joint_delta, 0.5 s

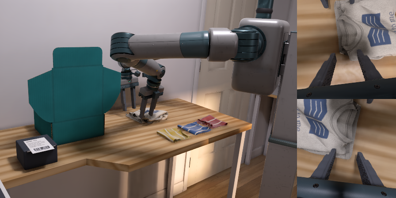R joints 81 2 -102 52 -84 80 -112, 690 11 52, -15 -1 -99, 31 95 -5, 54. L joints 87 26 -114 115 -120 62 81, 553 56 53, 23 -13 -96, -31 -95 5, 54. Torso joints 788. Base. Camera -146 1305 547, 47 -84 -27, -87 -50 6

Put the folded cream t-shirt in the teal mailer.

R508511503522501501510500 L508496505507507511504500 B500500500
